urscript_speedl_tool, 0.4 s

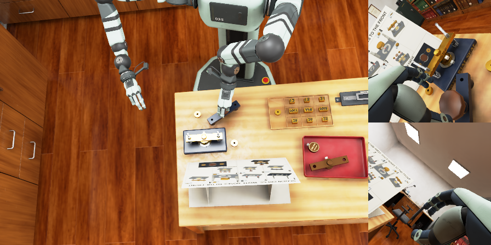R -339 1442 573, 32 67 -67, 14 -73 -66, 38, tips 12 14 104, 20 65 105, 5 65 105, -8 34 56. L -9 1514 580, 0 100 -1, 23 1 97, 62, tips 12 -2 104, 20 -76 106, 5 -77 105, -9 -33 56. Base. Camera 1637, -11 94 32, 99 11 0

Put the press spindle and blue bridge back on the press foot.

speedl(in_tool([0.002, 0.000, -0.003, 0.00, 0.00, 0.00]), a=5) # right
rq_move(135) # right
set_thumb([0.000, 0.000, 0.000]) # right
set_index([0.000, 0.000, 0.000]) # right
set_middle([0.000, 0.000, 0.000]) # right
set_ring([0.000, 0.000, 0.000]) # right
speedl(in_tool([0.000, 0.002, -0.001, 0.00, 0.00, 0.00]), a=5) # left
rq_move(59) # left
set_thumb([0.000, 0.000, 0.000]) # left
set_index([0.000, 0.000, 0.000]) # left
set_middle([0.000, 0.000, 0.000]) # left
set_ring([0.000, 0.000, 0.000]) # left
set_base([-0.001, 0.002, -0.004])
